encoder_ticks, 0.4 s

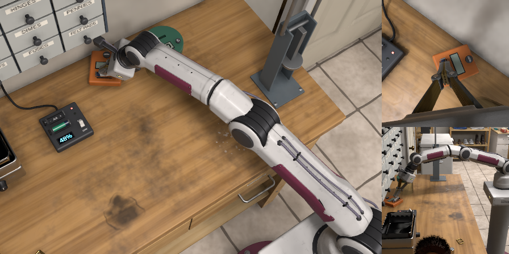R joints -19 64 34 3 50 -32, 830 282 71, 50 21 -84, 69 -68 24, 0. Camera 73 590 1319, 33 -30 -89, -56 -83 8
1837,2777,2434,2080,2611,1685,0

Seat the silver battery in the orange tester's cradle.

1837,2790,2436,2074,2593,1732,0
